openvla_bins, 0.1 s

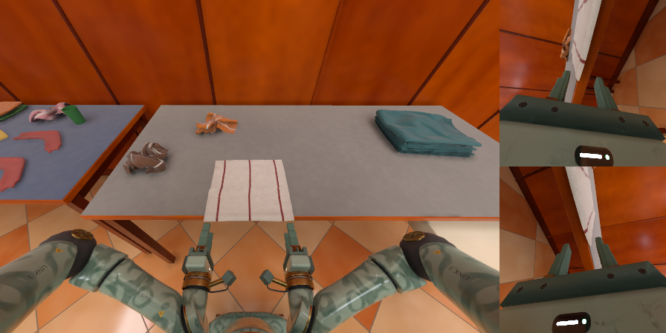R 124 207 524, 1 -61 79, 1 -79 -61, 47. L -131 206 524, 0 -63 78, 1 78 62, 46. Base. Head 0 48. Camera 1287, 0 -67 -74

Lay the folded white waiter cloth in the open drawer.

128 123 132 128 128 128 103 128 122 132 128 128 128 103 128 128 128 128 128
